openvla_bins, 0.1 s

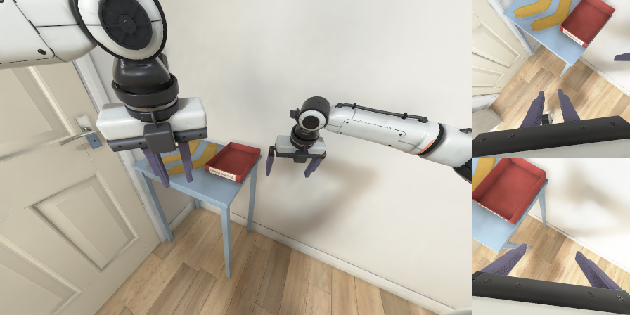R 186 54 571, 2 60 80, 100 4 -6, 128. L -125 42 334, -10 66 75, 94 -19 28, 35. Base. Head -20 33. Camera 515, 0 -84 -55

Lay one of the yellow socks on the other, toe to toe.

128 128 128 128 128 128 255 128 128 128 128 128 128 70 135 128 133 128 128
